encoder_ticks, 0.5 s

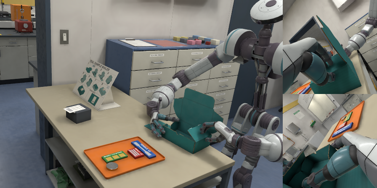R joints 39 43 -50 84 140 -40 -16, 631 -84 38, -31 93 -21, 95 32 -2, 119, tips 62 -14 147, 32 126 155, 5 145 152. L joints 14 39 -15 104 121 -55 -81, 541 131 90, 20 -73 -65, -18 63 -76, 26, tips 21 -35 153, 30 -81 155, 6 -81 154. Torso joints 549. Base. Camera 1571 1039 759, -51 -79 -33, -85 51 9
2490,2536,1477,2999,3646,1590,1863,119,62,-14,147,32,126,155,5,145,152,2212,2493,1878,3236,3421,1427,1124,26,21,-35,153,30,-81,155,6,-81,154,549,0,0,2048

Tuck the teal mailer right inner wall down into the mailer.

2481,2530,1488,2995,3651,1585,1839,119,51,-16,149,21,135,151,6,146,152,2289,2561,1783,3276,3296,1465,1268,26,21,-35,153,30,-81,154,6,-81,155,548,0,0,2048
